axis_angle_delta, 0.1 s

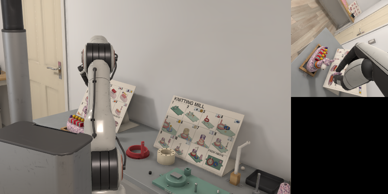R 723 426 1110, 30 -14 -94, 43 90 0, 1, tips 21 51 177, 23 82 178, 9 63 94, -14 60 84, -31 57 76. Base. Camera -608 -402 1552, 89 36 -29, 39 -92 3

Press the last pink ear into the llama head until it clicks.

position: 1.2 5.1 -0.5; rotation: 0.18 -0.41 -0.90 2.2; gripper: 0.0; thumb: 0.1 0.6 -0.2; index: 0.1 -0.6 -0.2; middle: 0.0 0.0 0.0; ring: 0.0 -0.1 0.0; little: 0.0 0.0 0.0
